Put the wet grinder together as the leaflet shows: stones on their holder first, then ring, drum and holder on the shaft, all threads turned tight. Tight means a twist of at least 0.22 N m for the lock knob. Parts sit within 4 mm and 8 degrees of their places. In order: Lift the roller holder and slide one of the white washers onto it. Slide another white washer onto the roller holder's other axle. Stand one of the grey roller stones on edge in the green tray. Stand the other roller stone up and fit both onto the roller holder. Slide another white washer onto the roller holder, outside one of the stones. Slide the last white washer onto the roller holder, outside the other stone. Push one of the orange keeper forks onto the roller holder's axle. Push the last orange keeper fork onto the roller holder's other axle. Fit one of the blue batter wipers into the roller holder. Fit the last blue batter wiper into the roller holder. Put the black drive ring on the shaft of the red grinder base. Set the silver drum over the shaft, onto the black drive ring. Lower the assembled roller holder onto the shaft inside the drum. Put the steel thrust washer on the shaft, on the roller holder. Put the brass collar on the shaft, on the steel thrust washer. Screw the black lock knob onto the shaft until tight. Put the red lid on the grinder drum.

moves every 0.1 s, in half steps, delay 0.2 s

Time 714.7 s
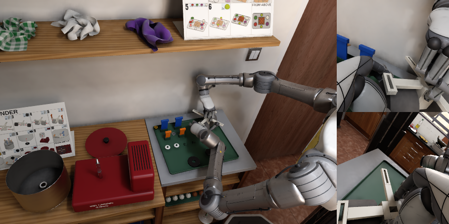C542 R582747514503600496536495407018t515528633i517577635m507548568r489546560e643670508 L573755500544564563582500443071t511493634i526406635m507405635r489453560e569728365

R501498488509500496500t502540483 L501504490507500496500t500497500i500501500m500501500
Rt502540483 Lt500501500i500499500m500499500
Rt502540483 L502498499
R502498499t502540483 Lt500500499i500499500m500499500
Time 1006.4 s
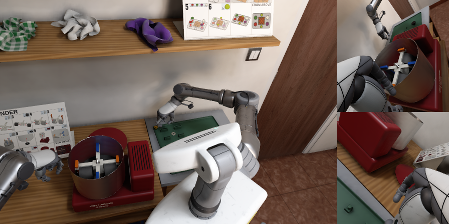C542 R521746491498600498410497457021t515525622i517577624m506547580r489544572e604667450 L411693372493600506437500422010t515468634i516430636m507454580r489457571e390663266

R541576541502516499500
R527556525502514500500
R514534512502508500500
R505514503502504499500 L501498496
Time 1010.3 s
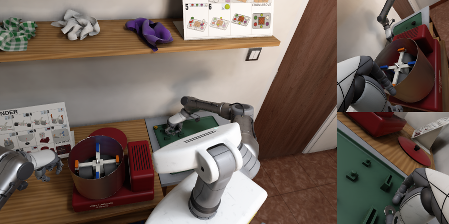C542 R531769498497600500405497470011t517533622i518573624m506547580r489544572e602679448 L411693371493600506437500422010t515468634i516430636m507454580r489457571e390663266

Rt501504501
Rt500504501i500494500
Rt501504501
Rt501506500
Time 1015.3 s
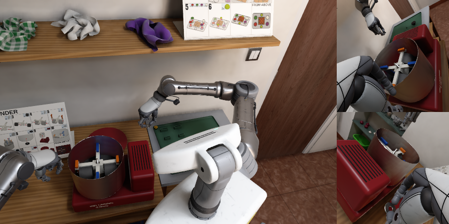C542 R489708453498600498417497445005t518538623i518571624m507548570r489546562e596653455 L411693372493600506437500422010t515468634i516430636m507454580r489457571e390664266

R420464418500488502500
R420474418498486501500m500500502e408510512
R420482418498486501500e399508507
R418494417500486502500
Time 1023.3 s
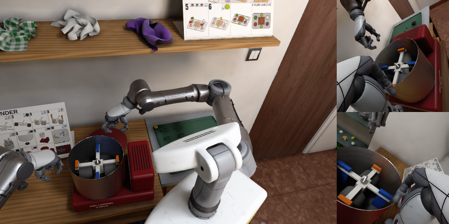C542 R461701438497600493401496483021t516525622i517577624m507547580r489543571e575656458 L411693371493600506437500422010t515468634i516430636m507454580r489457571e390663266

R558532587502546499500e560502491
R559536585502546499500
R559540585503544497500
R557542585503544497500
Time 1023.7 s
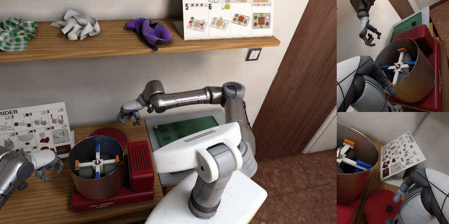C542 R476709460496600495402497522021t516525622i517577624m507547580r489543571e590657456 L411693371493600506437500422010t515468634i516430636m507454580r489457571e390663266

R557546585503544497500
R555550582505544497500
R554552580505544497500
R552556579502544499500
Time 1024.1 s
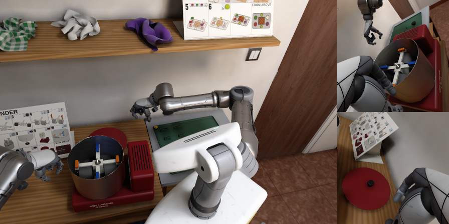C542 R488719478497600498415498552021t516525622i517577624m507547580r489543571e599661453 L411693371493600506437500422010t515468634i516430636m507454580r489457571e390663266

R552562577500544498500
R549566574503544497500
R546570570503544497500
R544578563501542496500e483550494
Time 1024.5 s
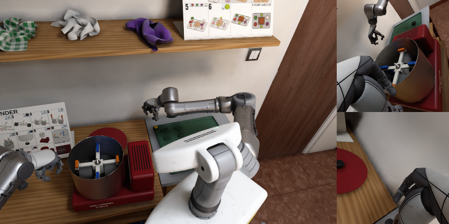C542 R497731493497600499433499574021t516525622i517577624m507547580r489543571e601668451 L411693371493600506437500422010t515468634i516430636m507454580r489457571e390663266

R538584555501540496500e475554494
R528586544503538497500e469560492
R521584530502534499500
R512564518502524499500
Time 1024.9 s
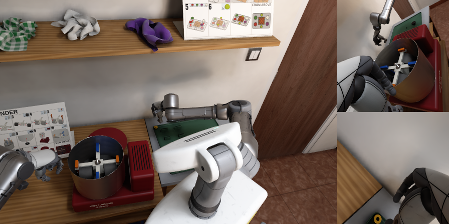C542 R506748506499600499458501591021t516525622i517577624m507547580r489543571e598679449 L411693372493600506437500422010t515468634i516430636m507454580r489457571e390663266

R506544508502514499500
R502522500
hold
hold
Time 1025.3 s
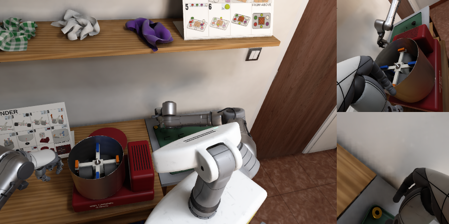C542 R507759509500600500469500595021t516525622i517577624m507547580r489543571e595686447 L411693372493600506437500422010t515468634i516430636m507454580r489457571e390663266

hold
hold
R499498498
R497498495
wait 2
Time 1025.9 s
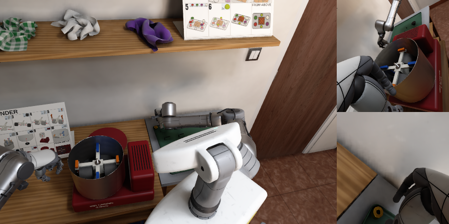C542 R507759508500600500469500595021t516525622i517577624m507547580r489543571e594687447 L411693372493600506437500422010t515468634i516430636m507454580r489457571e390663266

hold
R500502498
R499506498500502500500
R495514495
R491518494
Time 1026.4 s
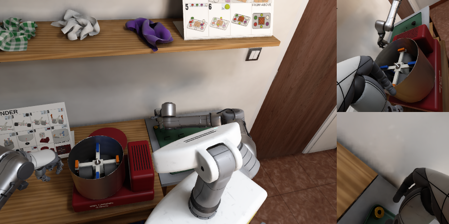C542 R507760508500600500469500595021t516525622i517577624m507547580r489543571e594687447 L411693371493600506437500422010t515468634i516430636m507454580r489457571e390663266

R489522493
R491520496500500500500t500501501i500498500
R493516496t501504501i501495500
R497510497
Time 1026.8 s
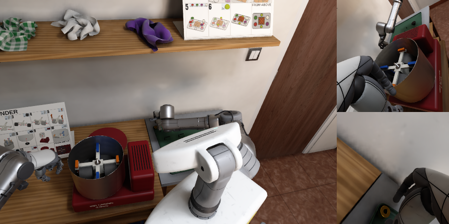C542 R505764508500600500470500595021t516525622i517577624m507547580r489543571e591691446 L411693372493600506437500422010t515468634i516430636m507454580r489457571e390663266

Rt501505500i501495500
Rt501505500i500495500
Rt501505500i500495500
Rt501505500i500500499
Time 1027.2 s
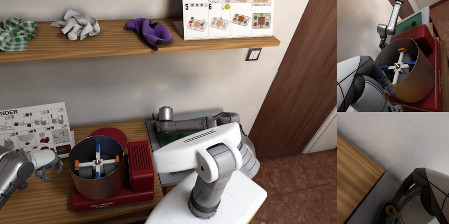C542 R504766507500600500470500595013t516530623i518572624m507547580r489543571e590692446 L411693372493600506437500422010t515468634i516430636m507454580r489457571e390663266

R501498496t501506500i500500499
Rt500501499i500498499
Rt500502499i501494499
R500498498t500504498i501491497m500500497r500500497
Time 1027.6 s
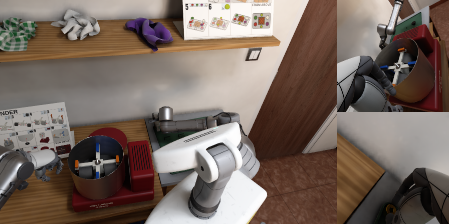C542 R504766507500600500470500595007t517536622i518572624m507547580r489543571e590692446 L411693372493600506437500422010t515468634i516430636m507454580r489457571e390663266

Rt501507498i502490496
Rt500506498m500500496r500500497
Rt500505499i502490497m500500497r500500497
Rt500505499i501490496m500500497r500500497
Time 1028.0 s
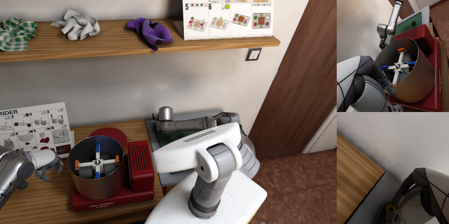C542 R504766508500600500470500595005t518537621i518571624m507547577r489543568e590692446 L411693372493600506437500422010t515468634i516430636m507454580r489457571e390663266

R501498494t500504499m500500497r500500497
R502498490t500504499m500500497r500501497
R506498485
R510498478t500503499i502492497m500500497r500501497
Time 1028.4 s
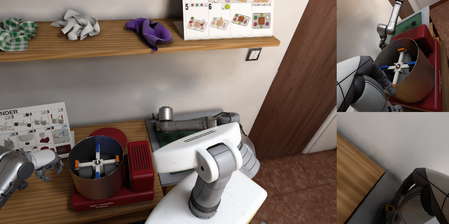C542 R504766507500600500470500595004t518538621i518570624m507547573r489544564e591692446 L411693372493600506437500422010t515468634i516430636m507454580r489457571e390663266

R513500474t500505499i501495499r500501498
R513500474t500506498i501494498m500501498
R513500474t500507498m500501498r500501499
R511500474t500506498r500501499e511496499
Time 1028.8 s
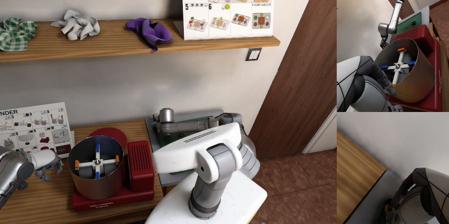C542 R506766503500600500470500595003t518538622i519567623m507547570r489545562e594692445 L411693371493600506437500422010t515468634i516430636m507454580r489457571e390663266

R509502480t500506498m500501499
R505502487t500506498m500501499
Rt500506498
R503502497
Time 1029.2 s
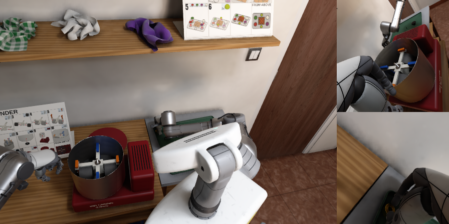C542 R507766499500600500470500595004t518538622i518567623m507549568r489546561e597691444 L411693371493600506437500422010t515468634i516430636m507454580r489457571e390663266

hold
hold
R500498498500500500500
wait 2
Rt500507497i501494498
Rt500504498i500496499
Rt500501500i500499500
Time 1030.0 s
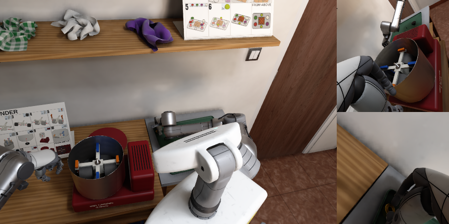C542 R507766498500600500470500595004t518538622i518567623m507549568r489546561e597691444 L411693372493600506437500422010t515468634i516430636m507454580r489457571e390663266

Rt500499500i500501500
hold
Rt500498500i500502500
Ri500502500
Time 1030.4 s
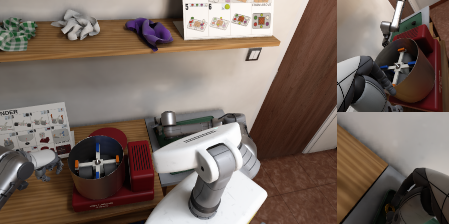C542 R507766498500600500470500595006t517537622i518568623m507549568r489546561e597691444 L411693372493600506437500422010t515468634i516430636m507454580r489457571e390663266

Rt499495500i499504500
Rt498490500i499508500m500499505r500498504
Rm500499506r500497507
Ri500503500m500500506r500497507
Rm500500506r500499506
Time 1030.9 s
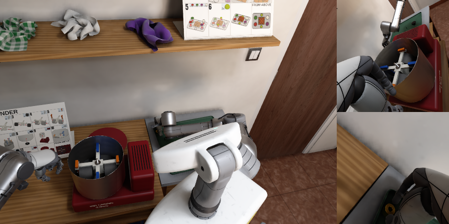C542 R507766498500600500470500595018t516528622i517576623m507548573r489544566e597691444 L411693371493600506437500422010t515468634i516430636m507454580r489457571e390663266

Rt500499500m500500506r500500504
Rm500499505
R500502498
R500508498
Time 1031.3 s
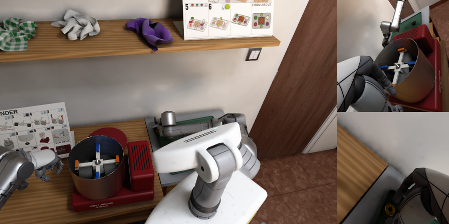C542 R507766499500600500470500595019t516526622i518576623m507547579r489543571e597691444 L411693371493600506437500422010t515468634i516430636m507454580r489457571e390663266

R500510500r500500501
R500508500
R498504500
R498502500
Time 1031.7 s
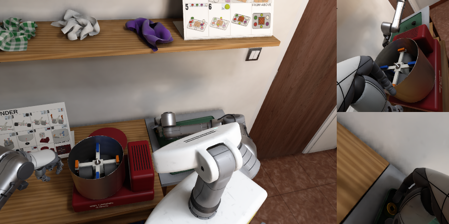C542 R507768499500600500470500595019t516526622i518576623m507547580r489543571e596693444 L411693372493600506437500422010t515468634i516430636m507454580r489457571e390663266

R499500498500500500500
hold
R500498498
Rt501502500i500498500
Rt501504501i500496501
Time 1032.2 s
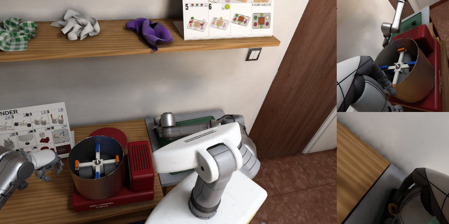C542 R507768499500600500470500595019t516526622i518575623m507547580r489543572e596693444 L411693371493600506437500422010t515468634i516430636m507454580r489457571e390663266

hold
Rt501505500i501496500
Rt501505500i501495500
Rt501506500i501495500
Rt501505500i500495500
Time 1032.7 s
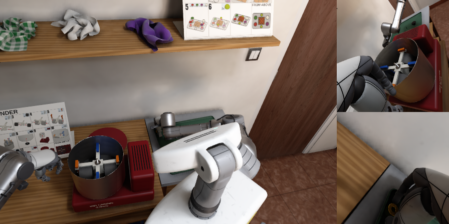C542 R507768499500600500470500595011t517532622i518571624m507547580r489543572e596693444 L411693371493600506437500422010t515468634i516430636m507454580r489457571e390663266

Rt501505500i500495500
Rt500502499i500498499
Rt500504498i500496498m500500499r500500499
Rt500507497i501493496m500500496r500500497
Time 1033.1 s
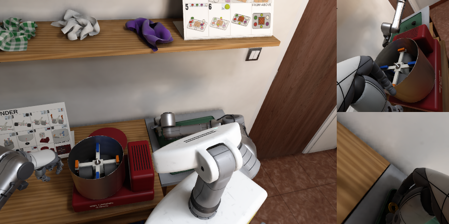C542 R507768499500600500470500595006t517536623i518569624m507547580r489543572e596693444 L411693371493600506437500422010t515468634i516430636m507454580r489457571e390663266

Rt500508498i501492497
Rt500507498m500500497r500500497
Rt500507498m500500497r500500497
Rt500507498m500500497r500500497
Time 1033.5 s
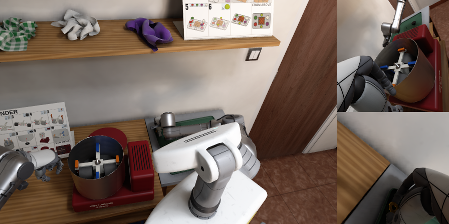C542 R507768499500600500470500595005t517537622i518569623m507547576r489543569e596693444 L411693372493600506437500422010t515468634i516430636m507454580r489457571e390663266

Rt500507498m500500497r500500497
Rt500507498m500500497r500501497
Rt500507498m500500497r500501497
R502496499t500507498m500500497r500501497
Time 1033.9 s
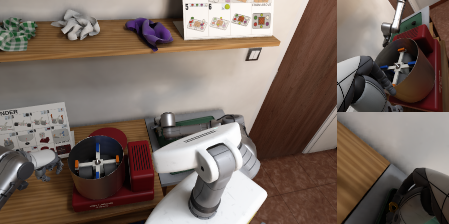C542 R507768499500600500470500595005t517537622i518568623m507547572r489543565e596693444 L411693371493600506437500422010t515468634i516430636m507454580r489457571e390663266

R500488498t500507498m500501497
R501472496500498500500t500507498r500501498
R498452493500496500500t500507498
R493430488500490500500t500507498m500501499r500502499
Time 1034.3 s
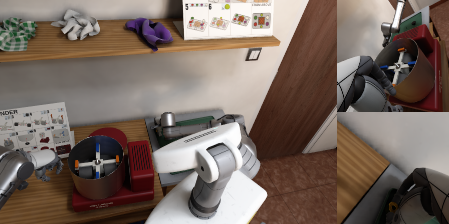C542 R507766499500600500469500595006t517537622i518568623m507548568r489545562e596692444 L411693372493600506437500422010t515468634i516430636m507454580r489457571e390663266

R485412478500484500500t500507498e510448519
R476402463498480500500t500507498e507442520
R467402450498476500500t500507498e501448519
R460408440498474500500t500507498e494456517
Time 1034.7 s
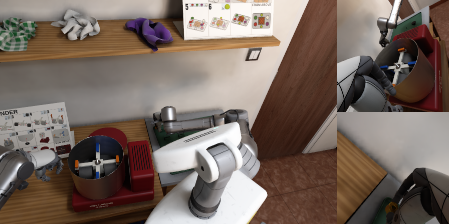C542 R505752495500600500462500592006t517537622i518568623m507549567r489546561e600682448 L411693372493600506437500422010t515468634i516430636m507454580r489457571e390663266

R454414430498472500500t499507498e485460517
R449418425498472500500t499507498e477466517
R446422420498472500500t499507498e469472517
R443426417500470500500t499507497e459478516
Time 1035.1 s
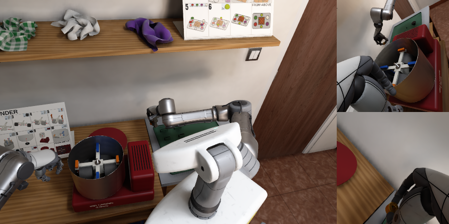C542 R495733482500600500444500583006t517537622i518568623m507549567r489547561e598673451 L411693371493600506437500422010t515468634i516430636m507454580r489457571e390663266

R442432413500470500500t499507497e457482516
R440436410498470500500t499507498
R438440410498470500500t499507498
R436444409498470500500t499507498
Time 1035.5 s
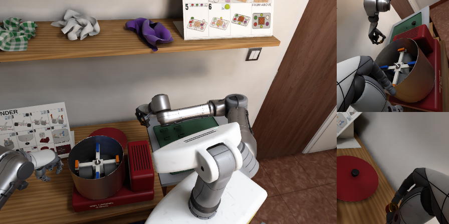C542 R483718465500600500428500570006t517537622i518568623m507549567r489547561e590669454 L411693371493600506437500422010t515468634i516430636m507454580r489457571e390663266

R437448408498470500500t499507498
R437450408498468500500t499507498
R437454406500468502500t499507498e418486506
R435460405500468502500t499507498
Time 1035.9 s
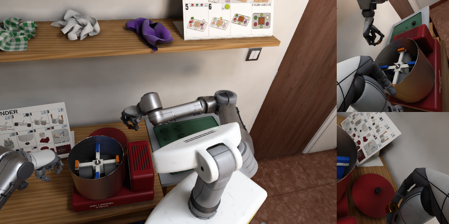C542 R469706446501600500415501552006t517537622i518568623m507549567r489547561e575667457 L411693371493600506437500422010t515468634i516430636m507454580r489457571e390663266

R435468405498468500500t499507498
R437478406498466500500t499507498
R440490410500466502500t499507498
R448508421500468502500t499507498
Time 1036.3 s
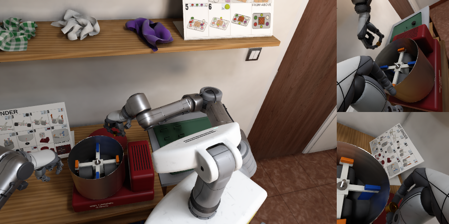C542 R455699426501600500405501530006t517537622i518568623m507549567r489547561e556665456 L411693371493600506437500422010t515468634i516430636m507454580r489457571e390663266

R457526433498470501500t499507498
R467542450498474501500t499507498
R479550468500480502500t499507498
R492542483500486502500t499507497
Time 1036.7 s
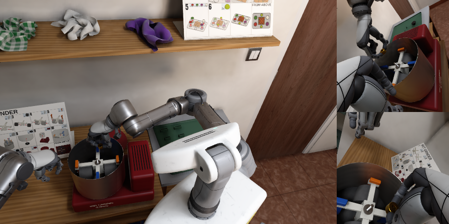C542 R443704408501600500400501505006t517537622i518568623m507549567r489547561e543669453 L411693371493600506437500422010t515468634i516430636m507454580r489457571e390663266

R500530492500492502500t499507497
R502514499t499507498
Rt499506498i502492497
Rt499506498
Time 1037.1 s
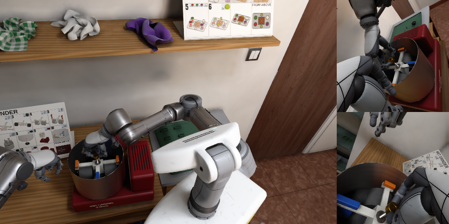C542 R441711406501600500400501498006t517537622i518568623m507549567r489547561e542674451 L411693371493600506437500422010t515468634i516430636m507454580r489457571e390663266

Rt498507498
Rt499507498
Rt499507498
R504498501t499507498
